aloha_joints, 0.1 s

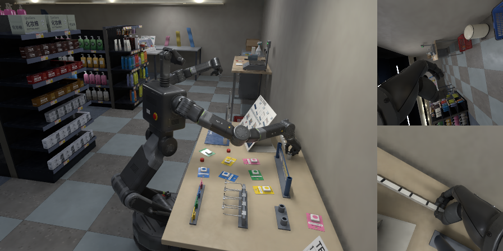R joints 56 47 -28 49 50 -68 34, 599 -533 27, 1 35 -94, 73 -64 -23, 7, tips 15 34 124, 25 56 125, 6 56 125, -9 40 58, -21 40 53. L joints 99 26 -73 61 24 -91 4, 683 348 352, 2 80 -60, -100 0 -3, 34, tips 15 -22 124, 24 -71 125, 7 -71 126, -10 -40 66, -22 -39 59. Torso joints 281. Base. Camera -722 -1359 827, 51 76 -40, 83 -55 1
[1.727, 0.450, -1.269, 1.058, 0.412, -1.591, 0.064, 0.36, 0.015, -0.022, 0.124, 0.024, -0.071, 0.125, 0.007, -0.071, 0.126, -0.010, -0.040, 0.066, -0.022, -0.039, 0.059, 0.971, 0.818, -0.487, 0.853, 0.875, -1.194, 0.594, 0.07, 0.015, 0.034, 0.124, 0.025, 0.056, 0.125, 0.006, 0.056, 0.125, -0.009, 0.040, 0.058, -0.021, 0.040, 0.053, 0.281, 0.000, 0.000, 0.000]

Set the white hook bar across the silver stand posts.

[1.727, 0.451, -1.268, 1.059, 0.412, -1.591, 0.064, 0.36, 0.015, -0.022, 0.124, 0.024, -0.071, 0.125, 0.007, -0.071, 0.126, -0.010, -0.040, 0.066, -0.021, -0.039, 0.059, 0.881, 0.936, -0.465, 0.922, 0.984, -1.183, 0.553, 0.00, 0.019, 0.062, 0.111, 0.021, 0.041, 0.119, 0.005, 0.042, 0.118, -0.010, 0.040, 0.057, -0.021, 0.040, 0.052, 0.281, 0.000, 0.000, 0.000]
